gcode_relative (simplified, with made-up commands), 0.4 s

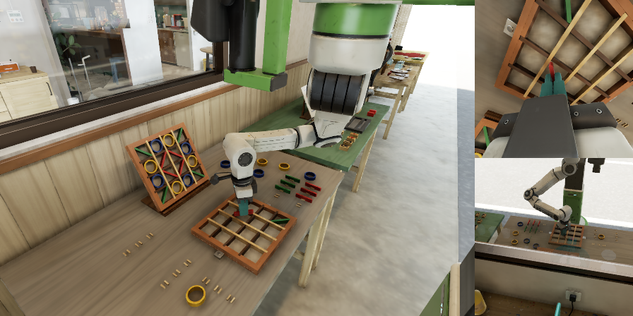R 551 11 44, -4 -5 -100, -71 70 0, 6. Base. Camera 175 571 650, 51 -70 -51, -80 -60 2

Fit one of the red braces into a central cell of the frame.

G91 G1 X1.2 Y1.6 Z-8.5 A0.9 B-0.6 C0.0 S0.0
